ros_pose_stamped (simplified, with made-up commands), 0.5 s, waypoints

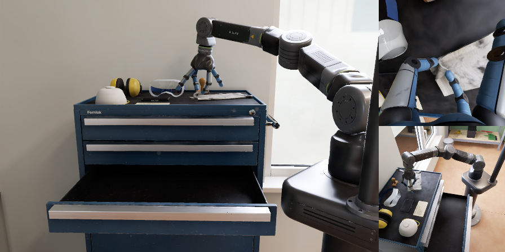R 693 -112 333, 21 -4 -98, -97 15 -22, 27, tips 0 -22 147, 113 0 131, 0 21 146, -110 0 133. Camera -220 805 476, 71 -67 -23, -68 -73 0
pose: {position: {x: 0.6934, y: -0.1122, z: 0.3335}, orientation: {x: -0.647, y: 0.755, z: -0.084, w: 0.068}}
gripper: {position: 0.0269}
thumb: {thumb_x: 0.0000, thumb_y: -0.0219, thumb_z: 0.1465}
index: {index_x: 0.1126, index_y: 0.0000, index_z: 0.1309}
middle: {middle_x: -0.0002, middle_y: 0.0209, middle_z: 0.1464}
ring: {ring_x: -0.1100, ring_y: 0.0000, ring_z: 0.1327}

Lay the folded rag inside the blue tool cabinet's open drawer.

pose: {position: {x: 0.6939, y: -0.1118, z: 0.3417}, orientation: {x: -0.651, y: 0.750, z: -0.085, w: 0.073}}
gripper: {position: 0.0468}
thumb: {thumb_x: 0.0000, thumb_y: -0.0311, thumb_z: 0.1468}
index: {index_x: 0.1148, index_y: 0.0000, index_z: 0.1292}
middle: {middle_x: -0.0002, middle_y: 0.0312, middle_z: 0.1467}
ring: {ring_x: -0.1139, ring_y: 0.0000, ring_z: 0.1291}
